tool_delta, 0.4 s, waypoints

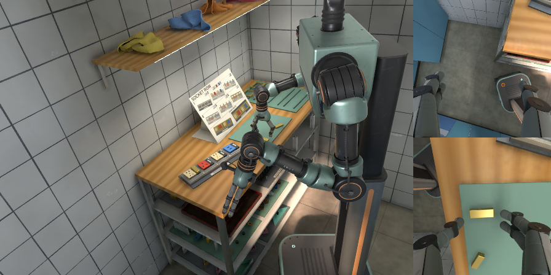R 164 955 1386, 0 100 0, -82 0 57, 64, tips 0 -41 146, 12 40 147, -12 40 147. L -14 795 773, -29 96 3, 45 11 88, 126, tips 0 75 145, 12 -74 147, -12 -74 147. Base. Camera 1011, -9 56 82, 99 15 0

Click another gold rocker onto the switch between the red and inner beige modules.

R500500503500500500501t500500500i500500500m500500500 L500500500 B500500500
